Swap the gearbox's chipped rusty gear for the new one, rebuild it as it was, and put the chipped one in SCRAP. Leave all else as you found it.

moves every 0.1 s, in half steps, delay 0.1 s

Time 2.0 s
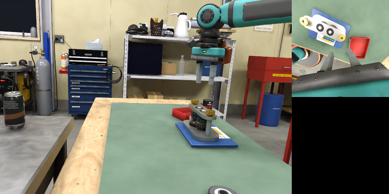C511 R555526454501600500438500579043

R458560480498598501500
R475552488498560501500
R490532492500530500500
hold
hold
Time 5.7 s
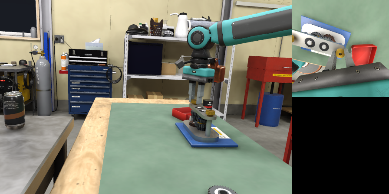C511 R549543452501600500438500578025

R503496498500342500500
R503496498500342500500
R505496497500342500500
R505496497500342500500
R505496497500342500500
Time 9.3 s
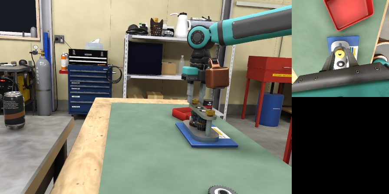C511 R549543452501600500598499521036

R503496501499656503500
R502496499501658502500
R502496499500658500500
R502496499500658500500
R502498499498658501500
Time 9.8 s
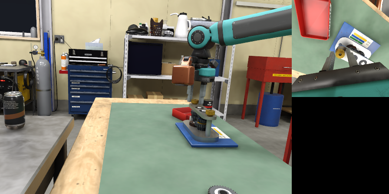C511 R549542452500600500569500428036

R503498501501656502500
R503498498501656502500
R503496498500656500500
R503496498500658500500
R503496501500658500500
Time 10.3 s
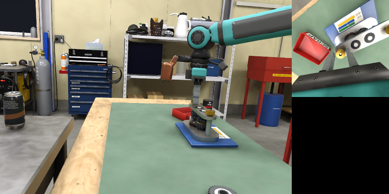C511 R549543452500600500485500401036

R503498501500658500500
R502498499501658502500
R502498499501658502500
R502496499500658500500
R502496499500656500500
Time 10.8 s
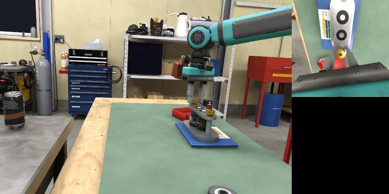C511 R549543452500600500408500461036

R502496499500656500500
R502498499500656500500
R502498499500658500500
R503498501498656501500
R503496501498646501500
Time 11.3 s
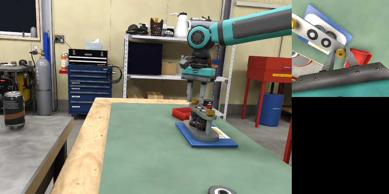C511 R548543452500600500425500566036

R504496499498628501500
R503496498500594500500
R503496498500558500464
R502498499500530500500
hold
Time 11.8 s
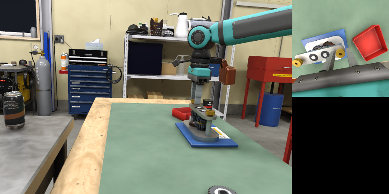C511 R549543452500600500492500600030

hold
hold
hold
R502496499500468500500
R502496499500436500500
R502496499500396500500
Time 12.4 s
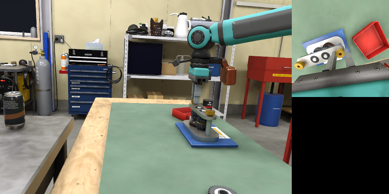C511 R549543452500600500496500600025

R502496499500372500500
R502496499500354500500
R503496498502348499500
R503496498502344499500
R503496498502344499500
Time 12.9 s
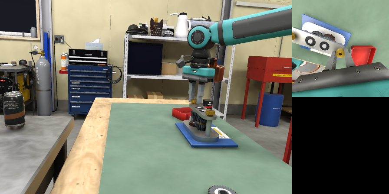C511 R548542452500600500427500568025

R503496498502342499500
R503496498502342499500
R503496498502342499500
R503496498502342499500
R503496498500342500500
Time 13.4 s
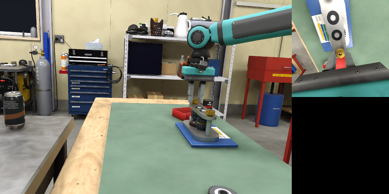C511 R548542452500600500401500483025

R503496498500342500500
R505496497500342500500
R505496497500342500500
R506496498500342500500
R506496498502344499500
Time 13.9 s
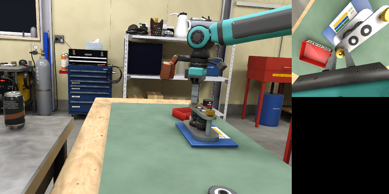C511 R548542452500600500472500404025

R504496499502344499500
R504496499503344501500
R504496499501342502500
R504496499501342502500
R504496499500342500500
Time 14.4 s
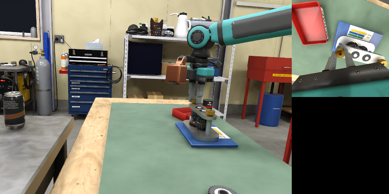C511 R548542452500600500567500426025

R504496499503342501500
R504496499503342501500
R504496499503344501500
R504496499500354500500
R503496501500372500500
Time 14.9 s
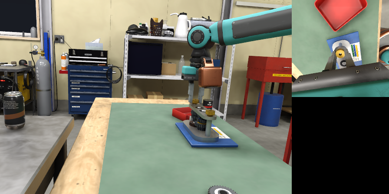C511 R548542452500600500598500519025

R503496501500406500500
R503496501500442500511
hold
R503498501500488500500
hold
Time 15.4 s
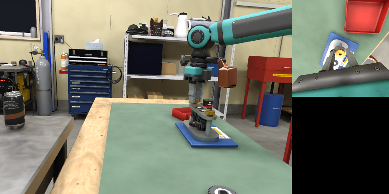C511 R549542452500600499571500570036

hold
hold
hold
R503496498501530502500
R503496498500564500500
R503496498500604500500
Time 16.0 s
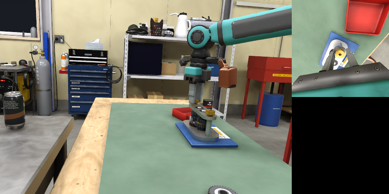C511 R549542452500600499570500571036

R502496499500630500500
R502498499500646500500
R502498499500652500500
R503498501500656500500
R503496501499656503500
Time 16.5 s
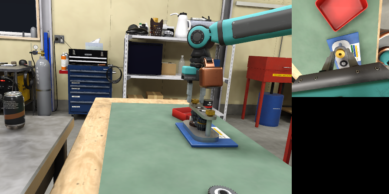C511 R549542452500600500599500511036

R503496501501658502500
R502496499499658503500
R502496499500658500500
R502498499498658501500
R504498499500656500500
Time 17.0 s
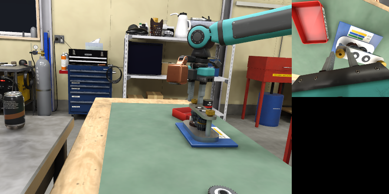C511 R548542452500600500562500421036

R504498499501656502500
R503496498501656502500
R502496499501658502500
R502496499500658500500
R502498499500658500500
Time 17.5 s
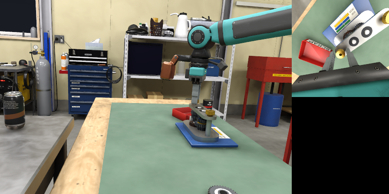C511 R549542452500600500456500410036

R502498499500658500500
R502498499500658500500
R502496499500658500500
R503496501500656500500
R504496499500656500500
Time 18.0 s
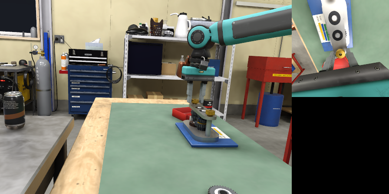C511 R548542452500600500400500491036

R504496499500656500500
R503498498500658500500
R502498499500656500500
R502498499500646500500
R502496499500628500500
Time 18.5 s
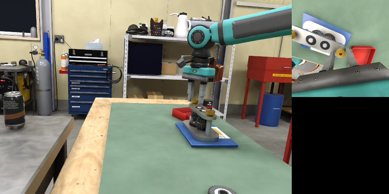C511 R549542452500600500440500580036

R502496499498594501500
R502496499498558501464
R503498501498530501500
R503498501500512500500
hold
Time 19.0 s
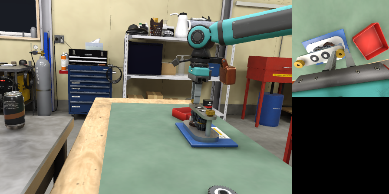C511 R548542452500600500495500600026

hold
hold
R503498498500470500500
R503498498500436500500
R503498498500396500500
R503498498502370499500
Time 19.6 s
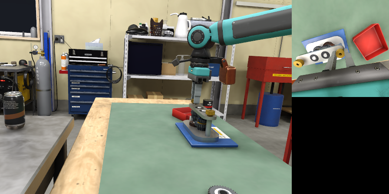C511 R548542452500600500487500599025

R503498498502354499500
R503498498502346499500
R503498498502344499500
R503498498502342499500
R503498498502342499500
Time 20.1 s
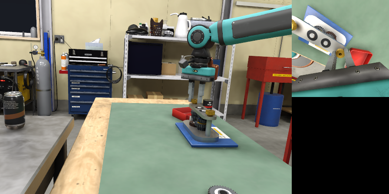C511 R548542452500600500415500552025

R503498498501342502500
R503498498500342500500
R503498498500342500500
R503498498500342500500
R503498498501342502500
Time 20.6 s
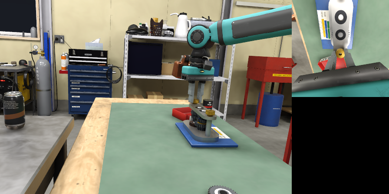C511 R548542452500600500411500455025

R503498498501342502500
R504498499501342502500
R504498499500342500500
R504498499500342500500
R504498499500342500500
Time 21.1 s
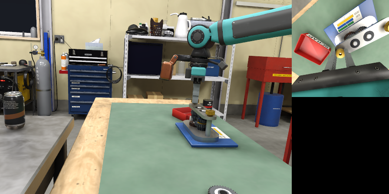C511 R548542452500600500481500402025

R504498499500342500500
R504498499500342500500
R504498499500342500500
R504498499500340500500
R504498499501340502500
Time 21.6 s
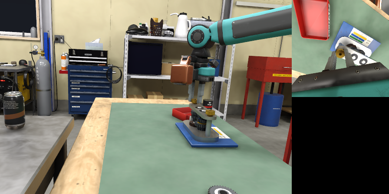C511 R548542452500600500574500433025

R504498499501342502500
R504498499501342502500
R504498499501354502500
R504498499503370501500
R504498499503406501500
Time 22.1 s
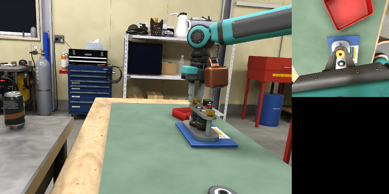C511 R548542452500600499593500537025

R504498499500440500511
hold
hold
R502496499
hold
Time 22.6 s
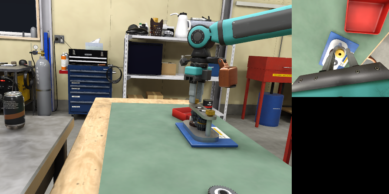C511 R549542452500600499569500572036

hold
hold
R502498499501530502500
R502498499501562502500
R502498499500602500500
R503496501500630500500
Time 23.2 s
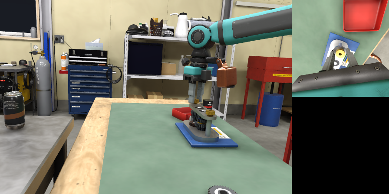C511 R549542452500600500580500560036

R503496501500646500500
R503496501500654500500
R502496499500656500500
R502498499498658501500
R502498499499658503500
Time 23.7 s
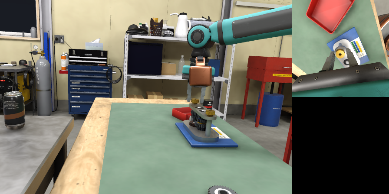C511 R549542452500600500598500481036

R504498499499658503500
R504496499501656502500
R503496498500656500500
R502496499500656500500
R502496499500658500500
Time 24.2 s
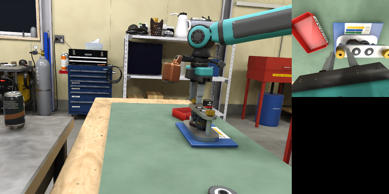C511 R549542452500600500526500403036

R502498499501658502500
R503498501501658502500
R502498499501658502500
R502496499500658500500
R502496499500658500500
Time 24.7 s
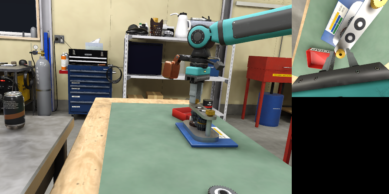C511 R548542452500600500431500428036

R503496498500656500500
R504498499500656500500
R504498499500656500500
R503498501500658500500
R502496499500658500500
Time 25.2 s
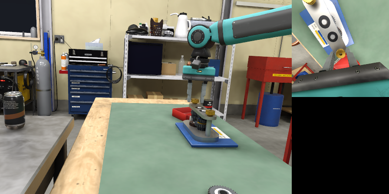C511 R549542452500600500401500511036

R502496499500658500500
R502496499500656500500
R502498499500646500500
R502498499500628500500
R502498499498594501500
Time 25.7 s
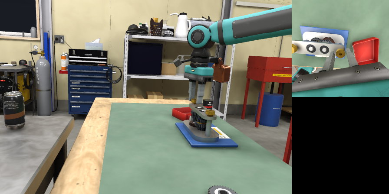C511 R549542452500600500464500593036

R503496501498558501464
hold
R503496501500512500500
hold
hold
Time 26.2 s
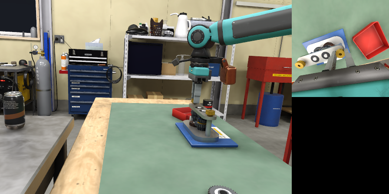C511 R549542452500600500498500600026

hold
hold
R502496499500468500500
R502496499500436500500
R502496499500396500500
R503496498501372502500
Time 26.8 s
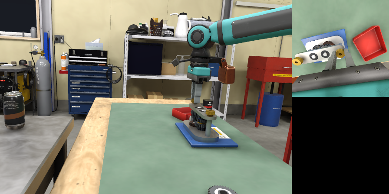C511 R549542452501600500481500598025

R503496498500354500500
R503496498500348500500
R503496498500344500500
R503496498501344502500
R503496498501342502500
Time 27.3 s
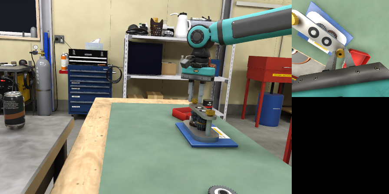C511 R548542452501600500415501552025

R503496498501342502500
R503496498500342500500
R503496498500342500500
R503496498501342502500
R503496498501342502500
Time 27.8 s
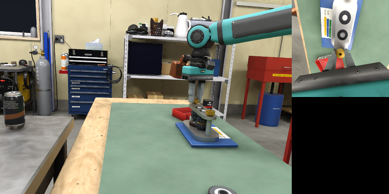C511 R548542452500600500411500454025

R503496498501342502500
R504496499500344500500
R504496499500344500500
R504496499500344500500
R504496499500342500500
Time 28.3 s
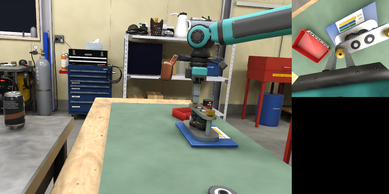C511 R548542452500600500502500400025

R504496499500342500500
R504496499500342500500
R504496499500342500500
R504496499501342502500
R504496499501342502500
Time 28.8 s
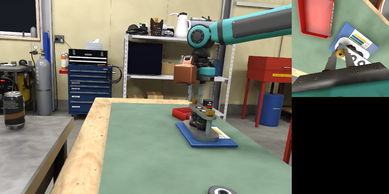C511 R548542452500600499586500450025

R504496499501342502500
R504496499501344502500
R504496499501356502500
R504496499501372502500
R503496501500406500500
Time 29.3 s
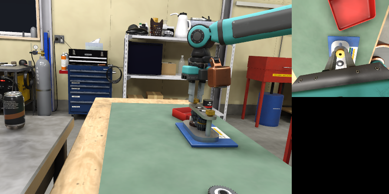C511 R548542452500600499589500545025

R503496501500440500511
hold
hold
hold
hold
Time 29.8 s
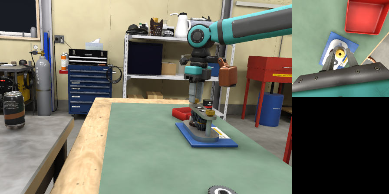C511 R549542452500600499569500572036

hold
R503498498501524502500
R503498498501552502500
R503498498500592500500
R502496499500622500500
R502496499500644500500
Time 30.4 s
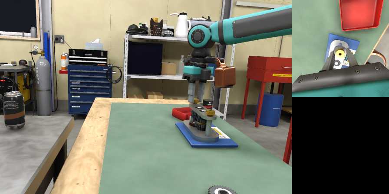C511 R549542452500600500586500551036

R502496499500654500500
R503496501498658501500
R503498501498660501500
R503498501499660503500
R502498499500660500500
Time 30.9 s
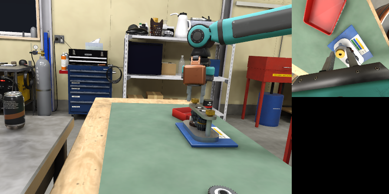C511 R548542452500600500590500456036

R503496498500660500500
R503496498500660500500
R503496498501660502500
R502498499501660502500
R502498499501660502500
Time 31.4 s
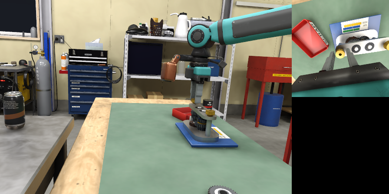C511 R549542452500600500508500400036

R503498501500658500500
R503496501500658500500
R503496501500658500500
R502496499500654500500
R503498498500634500500
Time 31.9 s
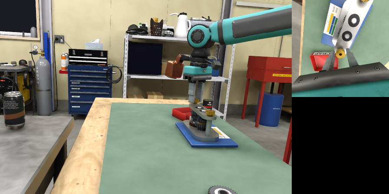C511 R548542452500600500419500442036

R503498498500606500500
R503498498500570500500
R502496499500538500464
hold
R502496499500506500500
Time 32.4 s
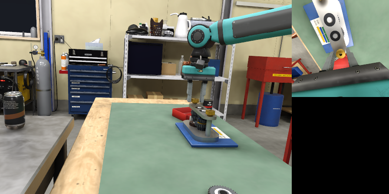C511 R548542452500600500400500496027

hold
hold
hold
R503496501501464502500
R503496501501424502500
R503496501501384502500
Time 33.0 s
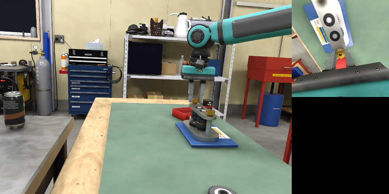C511 R548542452500600500400500491025

R503496501501362502500
R503496501501352502500
R502496499501346502500
R502496499501344502500
R502496499501342502500
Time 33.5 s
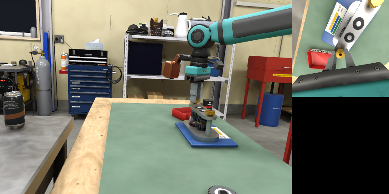C511 R549542452500600500444500417025

R502496499501342502500
R502496499501342502500
R502496499501342502500
R502496499500344500500
R502496499500344500500
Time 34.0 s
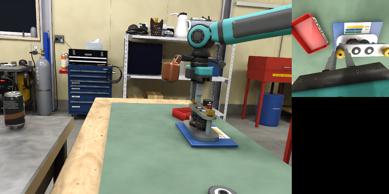C511 R549542452500600500542500409025

R503496498500342500500
R503496498500342500500
R503496498500342500500
R503496498500342500500
R503496498500348500500
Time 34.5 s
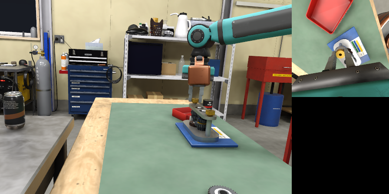C511 R548542452500600500598500478025

R503496498500356500500
R503494498500388500500
R503492498500428500500
hold
hold
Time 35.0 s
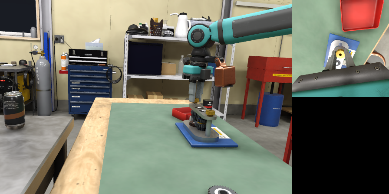C511 R548541452500600500581500559025

R503494498
hold
hold
R502480499500504500500
R500464500500512500500
R491452511500542500500
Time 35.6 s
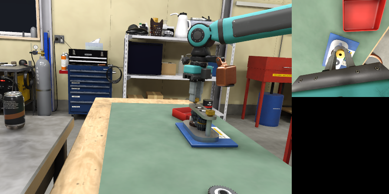C511 R548541452500600500577500563025

R480452521500578500500
R469466533500612500500
R463480537500632500500
R462492540500640500500
R462502540499644503500
